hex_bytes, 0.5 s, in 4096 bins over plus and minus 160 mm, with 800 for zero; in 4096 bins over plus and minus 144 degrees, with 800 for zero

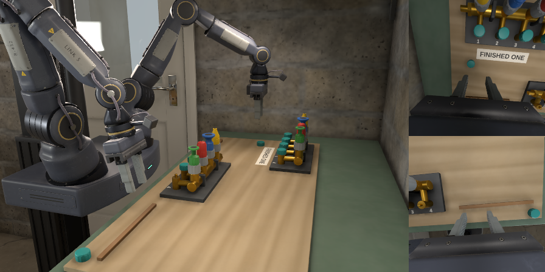R -175 343 805, 19 98 -5, -32 1 -95, 46. L 201 302 1347, 0 100 0, -32 0 -95, 40. Base. Camera 447, -1 27 96, 100 3 0

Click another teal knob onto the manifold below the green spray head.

704D8487D80080080094380080C7FB800800800A26800800800
